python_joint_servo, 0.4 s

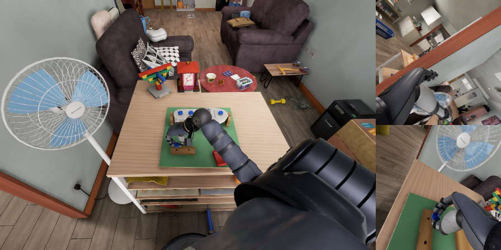R joints 3 21 3 108 40 -79 -29, 481 -260 853, 0 0 -100, 83 56 0, 18, tips 15 31 125, 24 63 126, 7 64 125, -9 41 57, -21 41 52. L joints 18 28 51 119 82 -78 68, 459 419 1292, 52 -84 13, -85 -52 3, 96, tips 15 12 123, 21 -106 124, 4 -106 125, -13 -107 122, -28 -104 102. Torso joints 758. Base. Head -37 49. Camera 112 -47 1467, 53 -40 -75, -60 -80 0
right.servo_j([0.054, 0.363, 0.056, 1.891, 0.702, -1.371, -0.501])
right.gripper.move(0.018)
right.move_thumb(0.015, 0.031, 0.125)
right.move_index(0.024, 0.063, 0.126)
right.move_middle(0.007, 0.064, 0.125)
right.move_ring(-0.009, 0.041, 0.057)
right.move_little(-0.021, 0.041, 0.052)
left.servo_j([0.314, 0.492, 0.897, 2.072, 1.439, -1.358, 1.186])
left.gripper.move(0.096)
left.move_thumb(0.015, 0.012, 0.123)
left.move_index(0.021, -0.106, 0.124)
left.move_middle(0.004, -0.106, 0.125)
left.move_ring(-0.013, -0.107, 0.122)
left.move_little(-0.028, -0.104, 0.102)
torso.move(0.758)
base.move(0.000, 0.000, 0.000)
head.move(-0.648, 0.850)

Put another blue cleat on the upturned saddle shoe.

right.servo_j([0.208, 0.514, 0.134, 1.795, 0.972, -1.555, -0.688])
right.gripper.move(0.003)
right.move_thumb(0.016, 0.044, 0.121)
right.move_index(0.023, 0.056, 0.124)
right.move_middle(0.006, 0.059, 0.123)
right.move_ring(-0.010, 0.042, 0.056)
head.move(-0.647, 0.850)
